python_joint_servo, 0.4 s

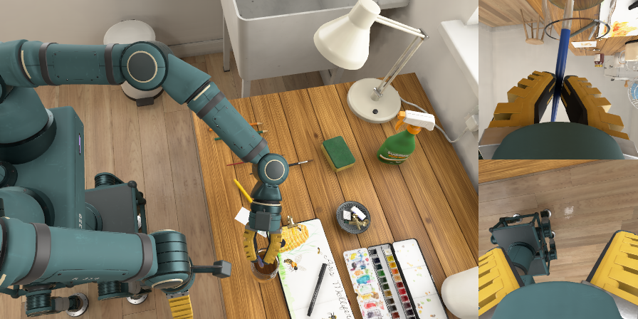R joints 0 10 -18 125 -24 42 0, 408 -325 245, 0 0 -100, 0 -100 0, 87. L joints -12 83 26 55 23 50 70, 582 -291 159, -26 -84 -47, 93 -35 11, 8. Torso joints 93. Camera 479 -463 1005, 11 44 -89, 98 -19 2
right.servo_j([-0.006, 0.169, -0.314, 2.182, -0.426, 0.738, 0.007])
right.gripper.move(0.087)
left.servo_j([-0.217, 1.446, 0.455, 0.964, 0.393, 0.866, 1.223])
left.gripper.move(0.008)
torso.move(0.093)

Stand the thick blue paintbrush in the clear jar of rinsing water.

left.servo_j([-0.206, 1.514, 0.451, 0.924, 0.391, 0.859, 1.181])
left.gripper.move(0.007)
